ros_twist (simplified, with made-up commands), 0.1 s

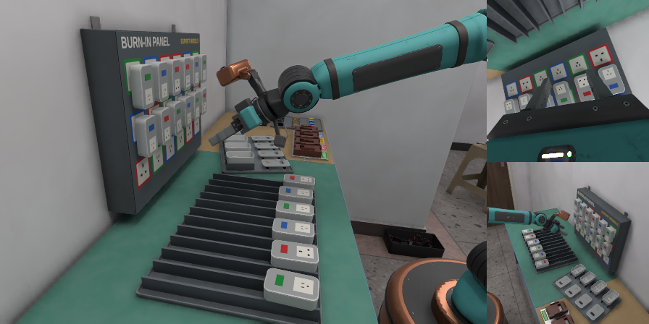R 794 -283 198, 71 -37 -60, 53 84 11, 68. Camera 927 427 437, -24 -89 -39, -97 25 4

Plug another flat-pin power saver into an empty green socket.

twist: {linear: {x: -0.019, y: 0.235, z: -0.055}, angular: {x: 0.38, y: 0.60, z: -0.04}}
gripper: {position: 0.068}
